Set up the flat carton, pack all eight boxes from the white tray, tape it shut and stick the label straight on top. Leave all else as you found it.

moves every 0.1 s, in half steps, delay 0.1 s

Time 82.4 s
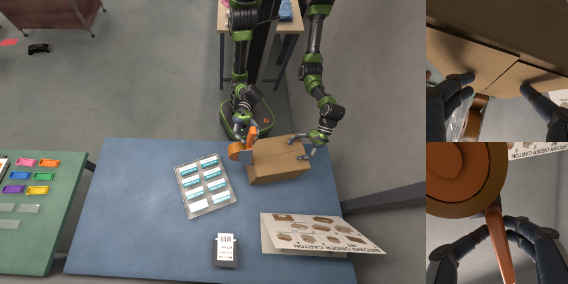C564 R537677338515498401599500515016t500483644i512515647m488518646e536734460 L598724345431569478539510408065t500542646i512460647m488459646e632707456

R612506517487500572500 Li500489500
R609514514488500571500
R599522515490500560500
R587524512493498545500i500484493m500480491
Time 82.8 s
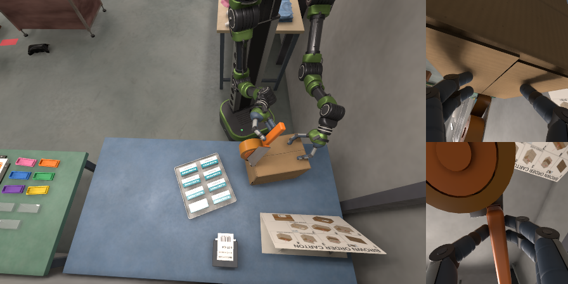C564 R556679340516498401590541514016t500484644i512516647m488517646e539735465 L598724345431569478539509408068t500543646i512456647m488459646e632707457

R566524511 Lt500504500i500495500m500501500
R552524507498498506500 Lt500497500i500502500m500504500
R542520508502500494500 Lt500494499i500504500m500505500
R543516506503500488500 Li500505500
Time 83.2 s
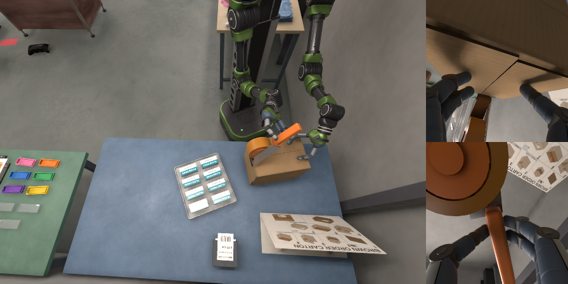C564 R567683342516498401586549513016t500483644i512515646m488518646e540735467 L598724345431569477539509408066t500541645i512455646m488461646e632707457

R547510508502500485500i500486495m500478491 Lt500497500m500501500
R552506507503500488500 Lt500499500m500499500
R557506507502500489500 Lm500498500
R558506509i500488496m500477490 Lt500500501i500506500
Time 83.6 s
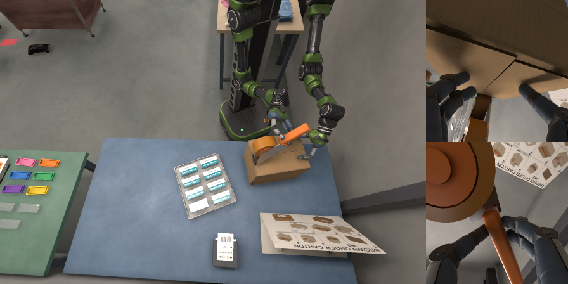C564 R575684344516498401589545514017t500482644i512514646m488519646e543735466 L598724345431569478539509408065t500540645i512454646m488462646e632707457

R555504506503500492500 Lm500498500
R548504507
R537504505 Lt500501500
R527504503502498494500 Lm500499500
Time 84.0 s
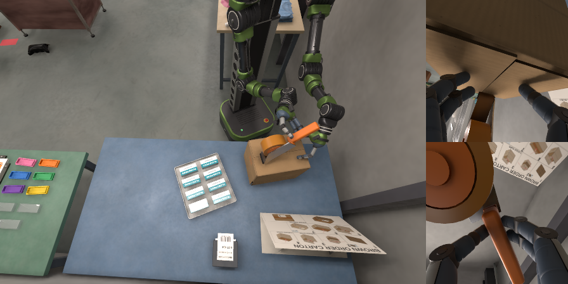C564 R584684345516498401589543513017t500482644i512514647m488519646e547734464 L598724345431569477539509408066t500540645i512454646m488461646e632707457

Li500505500
hold
Lt500501501
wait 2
R503504499 L502516504i500504501m500499501
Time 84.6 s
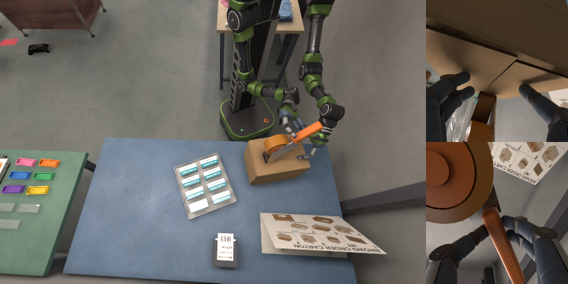C564 R586684345517498401589543514017t500482644i512513647m488519646e547734464 L598724345431569477539509408066t500541645i512454646m488460646e632707457

R507504500503502495500 L505508503506500499500t500503501i500503501m500497501
R515504502 L517494503t500505501i500501501m500496500
R523504505 L533478504503498499500m500496499
R530504509505502496500 L558458509t500506500
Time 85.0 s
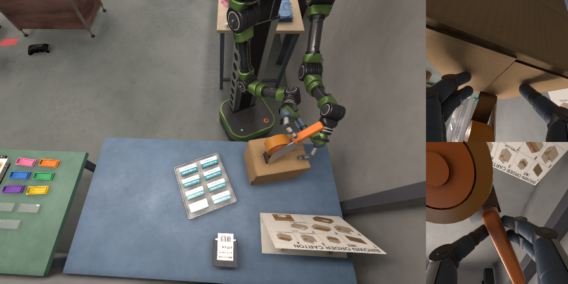C564 R588684345516499401589543514017t500482644i512513647m488520646e548734463 L600723345432570478539510409071t500544646i512455647m488457647e633707456

R533504511 L579440517497496501500m500498500
R536502511504502498500 L599428527493498503500t500501499
R534504510 L611422534492496505500
R535504508 L617414539489496507500
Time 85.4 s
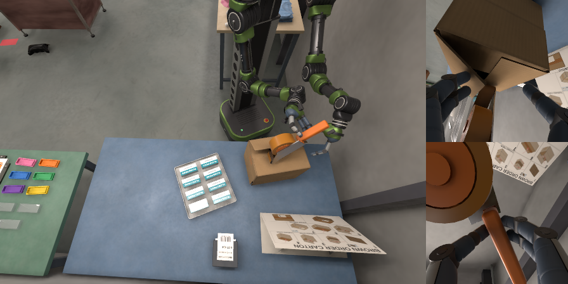C564 R594684347515500401589544513017t500482644i512514647m488520646e551733462 L615712349431568475541508409074t500546645i512455647m488455647e640708458

R533504507502500497500 L615408542486496508500
R538504507 L608404542485494509500
R544506509501500498500 L598398543484494511500
R551506509 L586394540484492511500
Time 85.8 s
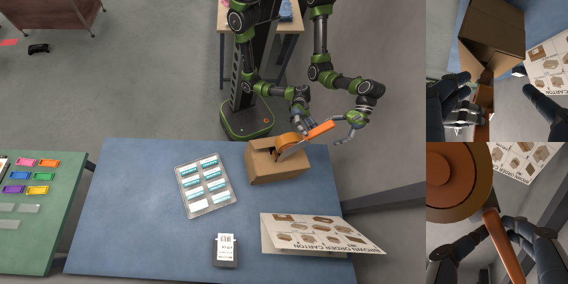C564 R600685348515500401588545513017t500482644i512514647m488520646e554732461 L635695356429562466545502411074t500546645i512455647m488455647e650709460

R557506510 L575390535484490511500
R563504509502500497500 L562390532484490511500
R566506511 L553390529485490512500
R571506512 L543394522486490510500
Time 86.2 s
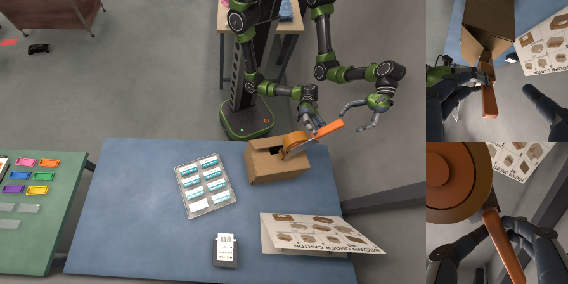C564 R611685350514500401588546513017t500482644i512513647m488520646e560730459 L647676361428553456550496413074t500546645i512455647m488455647e657706460

R571508512502500497500 L536398518488490511500
R572506513 L526406512489490510500
R571506512 L518416509492490509500
R569508510501498498500 L508428503497492508500
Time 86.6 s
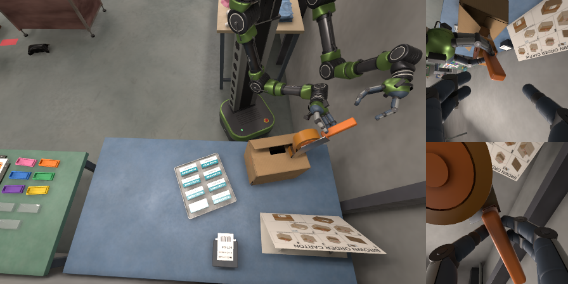C564 R624686352514500401588546513017t500482644i512513647m488520646e567727457 L652659363428546448556494417074t500546645i512455647m488455647e662701457

R567508509501498503500 L503440499502494508500
R565512510499498509500 L496458495507498507500
R562518511498500515500 L491474492513500506500
R556524509497500524500 L484490485520504506500
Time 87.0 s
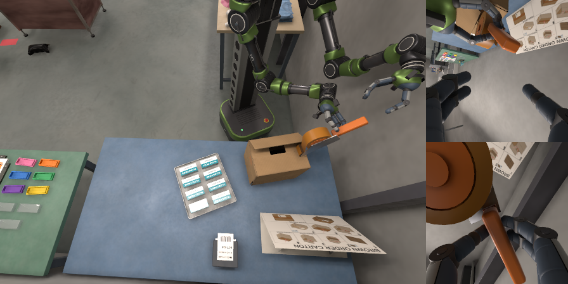C564 R636688354514500401584553512017t500483644i512514647m488520646e574723456 L653651363427544448558499418074t500546645i512455647m488455647e664696453

R552530507497500531500 L475502480523506505500
R546536506494498539500 L462516471529508502500
R543542506494498543500t500520491i500488494m500475489 L447528464532506499500
R541550507494498546500 L426538456532502494500
